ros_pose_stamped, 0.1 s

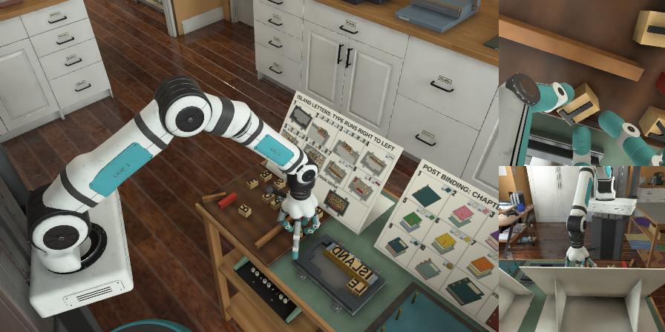R 649 52 35, 0 0 -100, 98 -20 0, 34, tips 0 -25 147, 113 -36 129, 14 20 147, -15 20 147, -113 -36 129. Base. Camera 288 -684 1057, 21 70 -68, 94 -33 -5
pose: {position: {x: 0.6491, y: 0.0523, z: 0.0352}, orientation: {x: 0.774, y: 0.634, z: 0.000, w: 0.001}}
gripper: {position: 0.0339}
thumb: {thumb_x: 0.0000, thumb_y: -0.0251, thumb_z: 0.1465}
index: {index_x: 0.1127, index_y: -0.0363, index_z: 0.1292}
middle: {middle_x: 0.0144, middle_y: 0.0197, middle_z: 0.1467}
ring: {ring_x: -0.0150, ring_y: 0.0205, ring_z: 0.1469}
little: {little_x: -0.1127, little_y: -0.0364, little_z: 0.1291}
base: {forward: 0.0000, left: 0.0000, turn_left: 0.000}

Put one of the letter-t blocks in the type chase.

pose: {position: {x: 0.6480, y: 0.0524, z: 0.0321}, orientation: {x: 0.773, y: 0.634, z: 0.000, w: 0.001}}
gripper: {position: 0.0340}
thumb: {thumb_x: 0.0000, thumb_y: -0.0246, thumb_z: 0.1465}
index: {index_x: 0.1123, index_y: -0.0364, index_z: 0.1295}
middle: {middle_x: 0.0144, middle_y: 0.0196, middle_z: 0.1467}
ring: {ring_x: -0.0152, ring_y: 0.0202, ring_z: 0.1467}
little: {little_x: -0.1127, little_y: -0.0363, little_z: 0.1291}
